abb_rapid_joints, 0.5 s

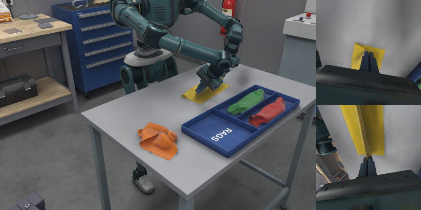R joints 80 15 -104 63 -69 96 -51, 437 -106 62, -54 -6 -84, 83 11 -55, 2. L joints 52 34 -65 101 -108 101 149, 395 135 55, -22 -4 -98, 98 -1 -22, 3. Torso joints 467. Base. Camera 1201 -1049 665, -65 58 -49, 67 74 -2
T_ROB_R: MoveAbsJ [80.2,15.3,-104.3,62.7,-69.2,96.2,-51.1], vmax, fine, tool0;
T_ROB_R: g_MoveTo 1.9;
T_ROB_L: MoveAbsJ [51.7,33.9,-64.7,100.5,-108.4,101.4,149.5], vmax, fine, tool0;
T_ROB_L: g_MoveTo 2.6;
Set_torso [466.9];
Set_base [0.0,0.0,0.0];

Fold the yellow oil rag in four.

T_ROB_R: MoveAbsJ [78.1,12.0,-104.8,55.5,-69.5,97.1,-54.7], vmax, fine, tool0;
T_ROB_R: g_MoveTo 0.0;
T_ROB_L: MoveAbsJ [51.2,32.9,-65.4,96.4,-108.7,100.1,146.7], vmax, fine, tool0;
T_ROB_L: g_MoveTo 0.5;
Set_base [-0.1,-0.2,0.0];
